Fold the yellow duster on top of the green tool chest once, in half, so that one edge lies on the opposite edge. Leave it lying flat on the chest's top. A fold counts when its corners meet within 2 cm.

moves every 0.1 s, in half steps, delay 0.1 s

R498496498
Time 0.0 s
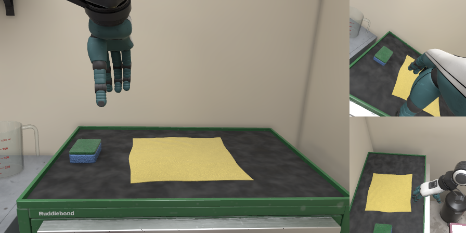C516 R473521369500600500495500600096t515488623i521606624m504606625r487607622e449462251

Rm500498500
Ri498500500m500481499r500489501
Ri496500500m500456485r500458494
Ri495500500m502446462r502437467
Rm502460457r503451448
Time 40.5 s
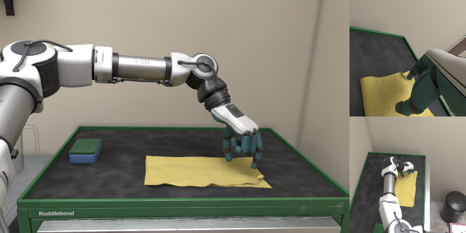C516 R545567403505600495571492430034t515513625i515581625m506543574r490541566e428516396

R498522498
R498522498
R498516498e499516506
R498508498e499512504
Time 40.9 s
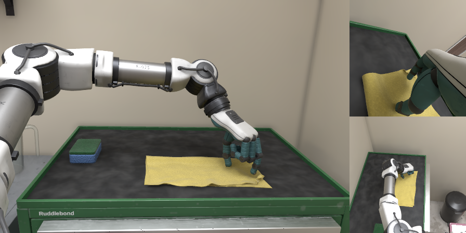C516 R545572403505600495571492430034t515513625i515581625m506543574r490541566e428518397

Re500506502
hold
hold
R499502496t500487500i500512500
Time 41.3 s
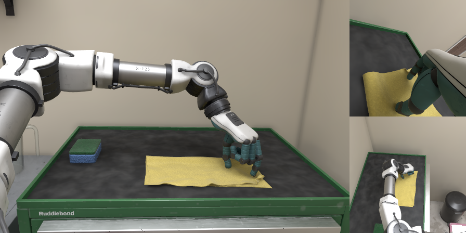C516 R545572403505600495571493430034t515512624i515581625m506543574r490541566e428518397

R501500494t500473498i500523499
R503500494500500500500t500468495i500521498
R503500494t501475492i501512498
R503498492t501487494
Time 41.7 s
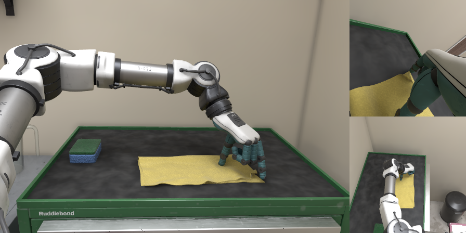C516 R546573402504600495571494430077t515481621i515604624m506543574r490541566e429518397

R503496492t500501501
R503496492500500500500t502508504
R503496492t502509504
Rt499506502
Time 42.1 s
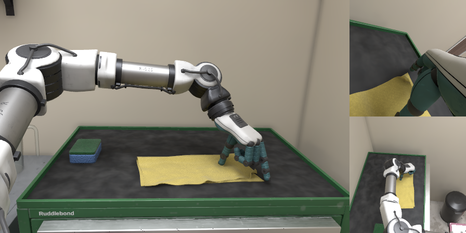C516 R547573401504600495571494430075t517484622i516606624m506543574r490541566e430517397

R501498494t498504501
R503498492502500500500t498504501
R505498493
R503498492t499503501
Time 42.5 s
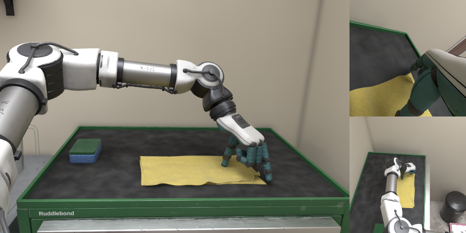C516 R548573400504600496571495430072t515488623i516606624m506543574r490541566e431517397

R503498492
R503498492
R503498494
R501498496t501503501
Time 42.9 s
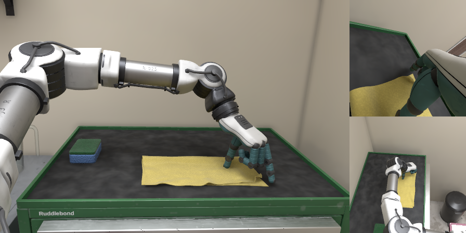C516 R549573399504600496571495430072t514488623i516606624m506543574r490541566e432516396

R501498496
hold
R498498498500500500500t502502500
R498498498502500502500
